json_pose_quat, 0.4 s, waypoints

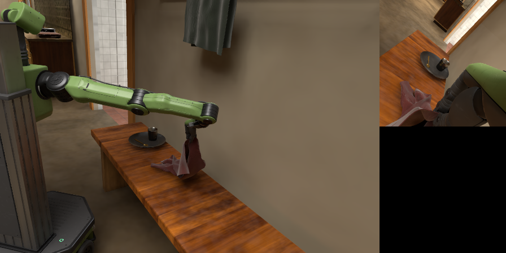R 193 -710 283, 20 3 -98, 75 64 17, 0, tips 16 42 125, 22 52 126, 4 49 125, -12 47 122. Camera -913 -887 796, 92 15 -37, 19 -98 7
{"arm": {"position": [0.193, -0.710, 0.283], "rotation": [0.083, 0.420, 0.902, 0.057], "gripper": 0.000, "thumb": [0.016, 0.042, 0.125], "index": [0.022, 0.052, 0.126], "middle": [0.004, 0.049, 0.125], "ring": [-0.012, 0.047, 0.122]}}

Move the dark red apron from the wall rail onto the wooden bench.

{"arm": {"position": [0.146, -0.742, 0.223], "rotation": [0.080, 0.409, 0.908, -0.050], "thumb": [0.019, 0.072, 0.111], "index": [0.019, 0.031, 0.117], "middle": [0.005, 0.041, 0.121]}}
